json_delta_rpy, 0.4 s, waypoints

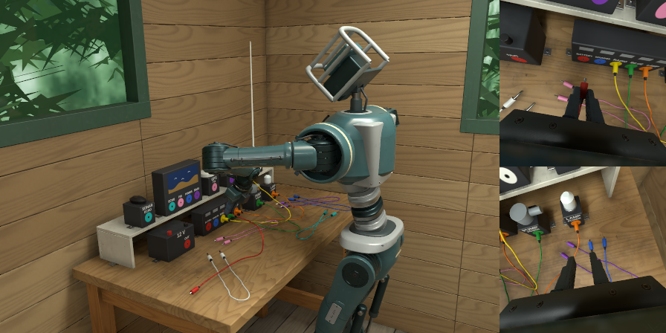R 442 -397 979, 50 0 -86, 0 -100 0, 27. L 492 95 941, 51 -4 -86, -7 -100 0, 12. Base. Camera -493 1423 1559, 53 -80 -26, -84 -55 -3

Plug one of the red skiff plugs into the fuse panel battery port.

{"right": {"position": {"x": 0.2, "y": 0.1, "z": 0.8}}, "left": {"position": {"x": 52.3, "y": -7.3, "z": -67.4}, "rotation": {"roll": -0.1, "pitch": 0.8, "yaw": 4.3}, "grip": 0.00}, "base": {"forward": 0.2, "left": 0.0, "turn_left": 0.0}}
